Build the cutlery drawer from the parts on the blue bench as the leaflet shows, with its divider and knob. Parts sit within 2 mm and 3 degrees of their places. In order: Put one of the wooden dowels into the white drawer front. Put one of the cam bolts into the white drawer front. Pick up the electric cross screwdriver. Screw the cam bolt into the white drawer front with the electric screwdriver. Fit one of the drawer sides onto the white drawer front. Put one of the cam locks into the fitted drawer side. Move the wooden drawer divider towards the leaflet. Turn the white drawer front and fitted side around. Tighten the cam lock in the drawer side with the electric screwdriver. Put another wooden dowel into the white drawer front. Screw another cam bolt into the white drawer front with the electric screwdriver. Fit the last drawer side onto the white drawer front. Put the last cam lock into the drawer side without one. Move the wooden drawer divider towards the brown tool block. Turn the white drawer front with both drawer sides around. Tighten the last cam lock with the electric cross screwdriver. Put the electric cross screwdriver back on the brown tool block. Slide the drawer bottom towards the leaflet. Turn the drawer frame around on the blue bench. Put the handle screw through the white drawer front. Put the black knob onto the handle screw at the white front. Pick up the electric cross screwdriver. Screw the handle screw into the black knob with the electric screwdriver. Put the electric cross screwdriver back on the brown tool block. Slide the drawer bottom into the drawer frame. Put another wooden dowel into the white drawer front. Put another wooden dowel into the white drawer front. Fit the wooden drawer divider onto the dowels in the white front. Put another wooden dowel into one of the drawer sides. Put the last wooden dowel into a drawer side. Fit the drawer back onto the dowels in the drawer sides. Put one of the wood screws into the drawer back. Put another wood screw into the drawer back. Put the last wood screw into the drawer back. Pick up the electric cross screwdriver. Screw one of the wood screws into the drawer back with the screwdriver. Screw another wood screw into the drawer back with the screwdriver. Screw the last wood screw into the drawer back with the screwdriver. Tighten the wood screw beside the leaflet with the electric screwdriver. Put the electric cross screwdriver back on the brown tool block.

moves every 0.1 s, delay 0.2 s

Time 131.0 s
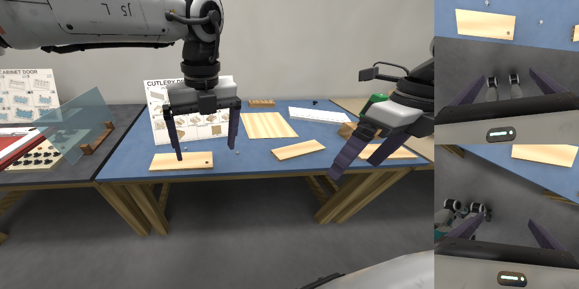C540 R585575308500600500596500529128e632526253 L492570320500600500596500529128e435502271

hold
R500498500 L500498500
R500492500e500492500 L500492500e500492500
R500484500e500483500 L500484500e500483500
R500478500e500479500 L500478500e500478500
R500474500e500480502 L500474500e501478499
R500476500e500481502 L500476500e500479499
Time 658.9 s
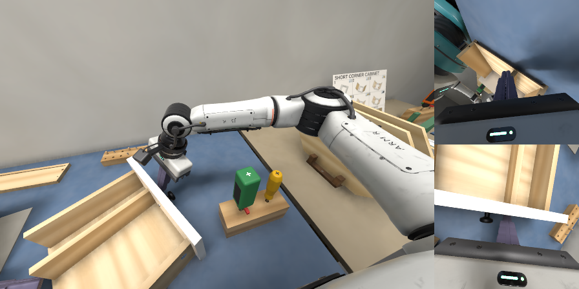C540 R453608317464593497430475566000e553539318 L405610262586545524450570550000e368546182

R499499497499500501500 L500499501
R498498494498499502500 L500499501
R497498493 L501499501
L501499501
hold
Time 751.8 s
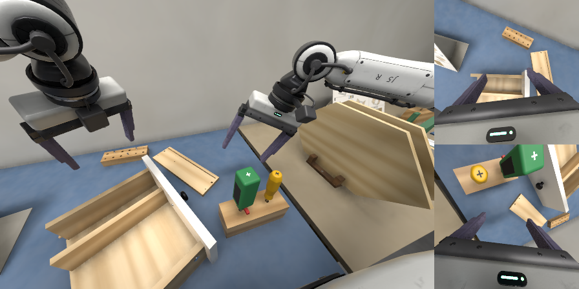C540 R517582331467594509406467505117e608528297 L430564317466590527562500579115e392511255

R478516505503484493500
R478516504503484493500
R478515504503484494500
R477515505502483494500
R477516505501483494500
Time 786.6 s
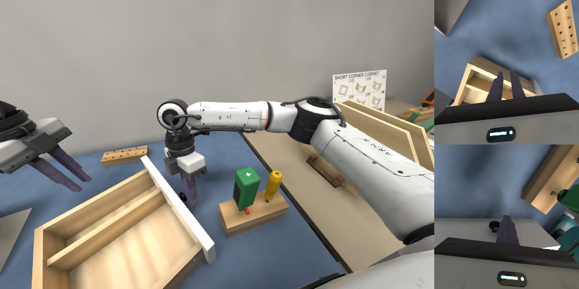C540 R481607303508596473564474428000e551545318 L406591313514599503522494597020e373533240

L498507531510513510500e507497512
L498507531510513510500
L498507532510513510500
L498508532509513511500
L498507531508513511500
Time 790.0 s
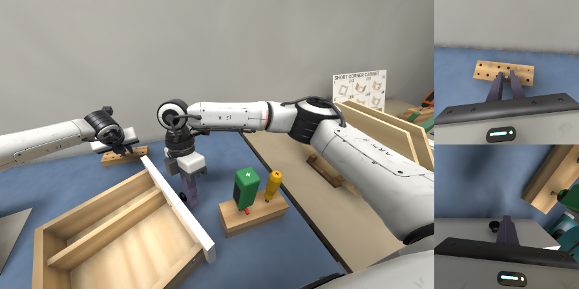C540 R481607303508596473564474428000e551545318 L402611367471582549586500551007e393542265

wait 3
L500490500
L500479500
L500474500
L500476500
L500480498495500498500
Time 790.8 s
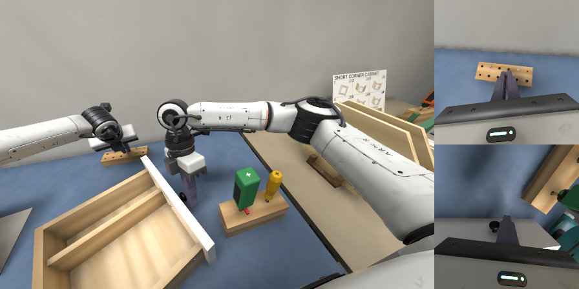C540 R481607303508596473564474428000e551545318 L402606367471582549586500551006e393538265

L500482498491500495500
L502482498488500493500
L503481497488500492500
L503482497489500493500
L502486497490500494500
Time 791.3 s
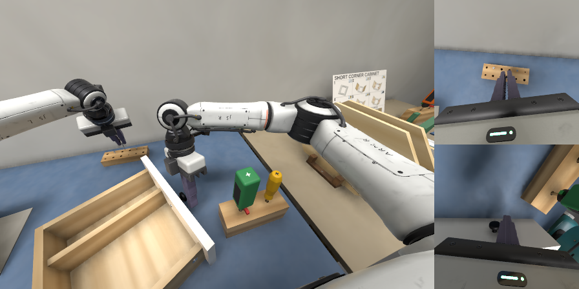C540 R481607303508596473564474428000e551545318 L402595366478590537586500551006e399533269

L501492498
hold
hold
hold
hold
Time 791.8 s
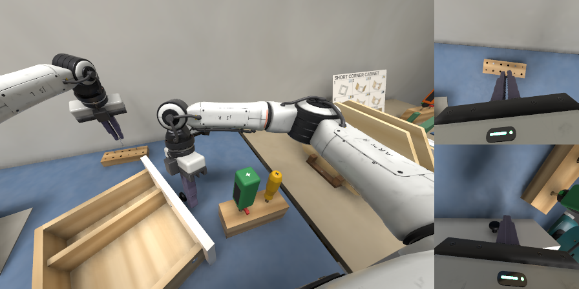C540 R481607303508596473564474428000e551545318 L403590364484595527586500551006e404532272

L500500500
R502497506501503501500 L498500494500498497500
R507491517503509502500 L495499482502494494500
R512485526504514503500 L492498471505490491500
R515482531504516504500 L491498463506488489500
R515481533504517504500 L491498461505487488500e457500455
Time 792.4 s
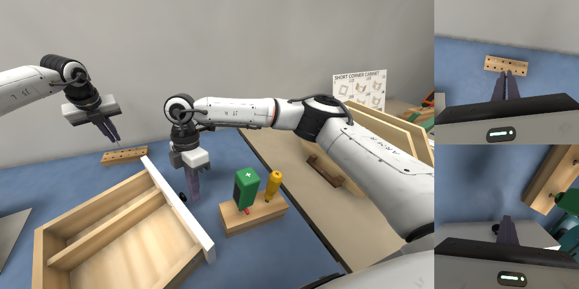C540 R484603310503597476556478420000e557543318 L401589357489595529581492558006e393531264

R515482533504518504500 L490498460505487487500
R508485530503518505500 L490498460505487487500
R495491525503518505500 L490498460504487486500
R481498519502518505500 L490498460503487486500
R468504513502517505500 L489499461503487486500
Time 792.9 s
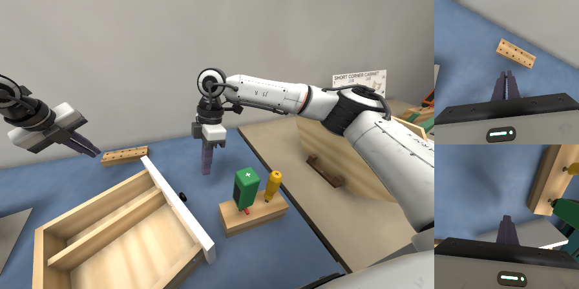C540 R489595327487598484527488404000e569540317 L395588336502592538560468573006e372534239

R464507509502516505500 L489499460503487486500
R466507507502514505500 L489498460503488486500
R476505505499520503500 L490497461502488486500
R489502502494532500500 L490497461502488486500
R498500501491540497500 L490498461501489485500
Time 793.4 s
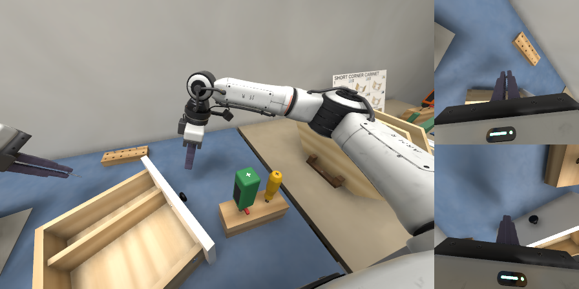C540 R472598332475597492495490401000e561541318 L389587314515587546530451582006e365539210

R501499500489543496500 L490497460501489485500
R500500499489544496500 L490497460501489485500
R500500500489544497500 L490497461500489485500
R500500500489543497500 L489497461499490485500
R501501500489544496500 L489498461499490484500e517507461
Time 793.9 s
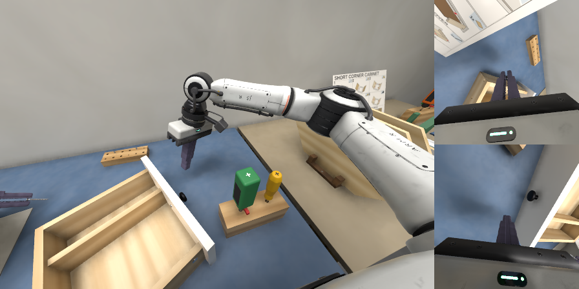C540 R472598332475596493425476438000e561540318 L383585292528580553497446584006e368542183

R500500500489544496500e499493500 L489498461499490484500e517509463
R500499500489543496500 L490497460499491484500
R500499500489543496500 L491499464499491484500
R500501500489544496500 L494505471498491484500
R493502501491537498500 L499514483497492484500
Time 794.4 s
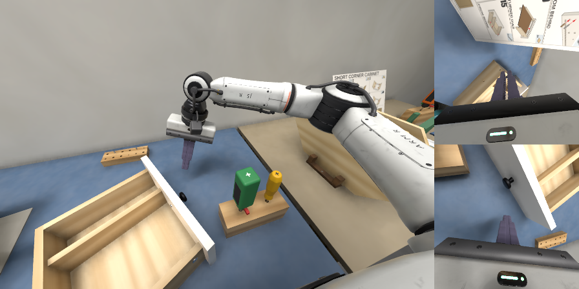C540 R472598332476597493404477519000e561538318 L377584271540570559465452581006e377546162

R482504503495523502500 L505524497497492485500
R471506506498515504500 L509532507497492484500
R464507507499515506500 L512536512497492484500e494503509
R464507507500514506500 L511534512497493485500
R470506506500512505500 L509528510497495488500
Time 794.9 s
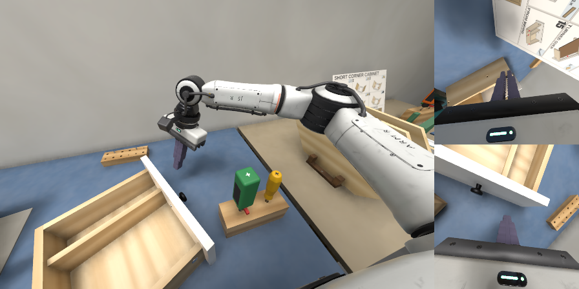C540 R463599334470595495423479560000e557538318 L380595269551561561443470577006e379546160

R480504504500508504500 L506519506498496492500
R491502502500504502500 L503509503499498496500
hold
hold
hold
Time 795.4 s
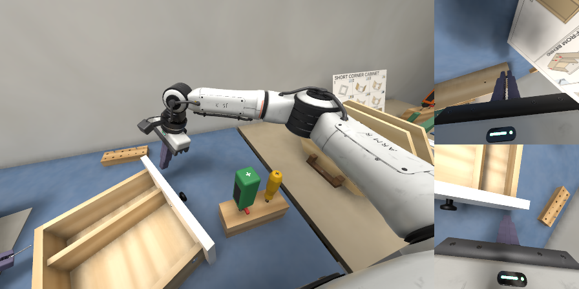C540 R451602336464593500435475572000e549540318 L383606273556554563434483573006e375547165

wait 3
R495500495500499501500
R490501492
R490501492500499501500
R494500494
R496500496
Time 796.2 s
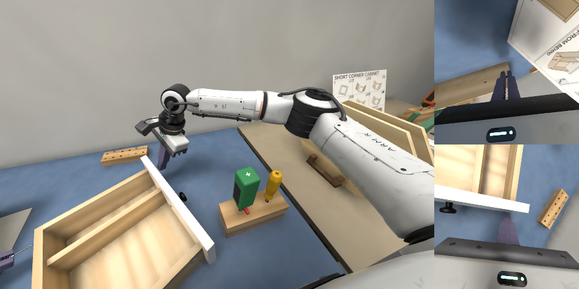C540 R449602334463593500435474571000e547541317 L383606273556554563434483573006e376547165

R496500497
hold
hold
R498499498
hold
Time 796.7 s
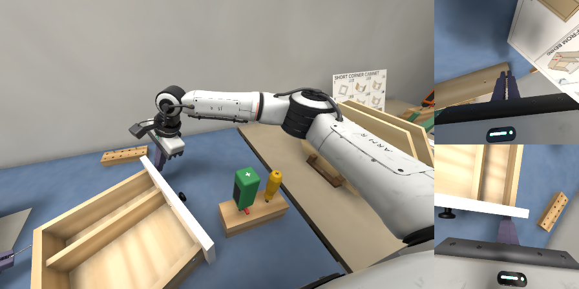C540 R447602333463593500435474571000e546541317 L383606273556554563434483573006e375547165

L500500501
L502499506500499500500
L505499512
L505499512
L504499508
L504499505501499500500
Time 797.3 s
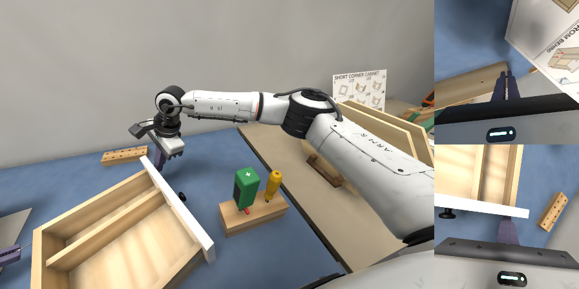C540 R447602333463593500435474571000e546541317 L385605277555554563434483573006e374546167

L503500503
L502500501
hold
hold
R498499497 L501500501
